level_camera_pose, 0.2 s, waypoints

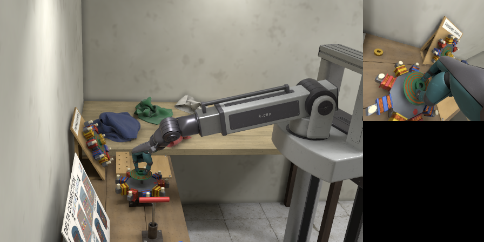R -98 860 1484, 0 100 1, -85 0 53, 6, tips 15 27 122, 15 65 123, 7 33 70, -8 29 65, -17 31 57. Base. Camera 986, 3 40 92, 100 -7 0
R475715621500600501415500553006t500500500i500500500m500500500r500500500l500500500 B500500500

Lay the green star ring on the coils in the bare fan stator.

R477717621499600500411499546000t501511496i502489497r500500499l501500501
